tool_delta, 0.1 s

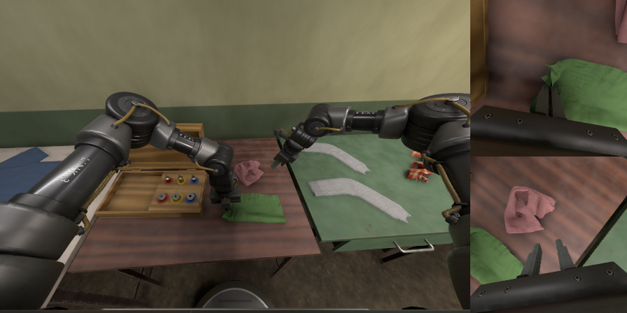R 186 531 487, -27 94 22, 62 0 78, 29. L -30 615 317, 5 100 1, 100 -5 4, 3. Base. Head 0 45. Camera 631, 0 71 71, 100 0 0

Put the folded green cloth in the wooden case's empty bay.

R500500500 L500505484504499500497 B500500500 E501500
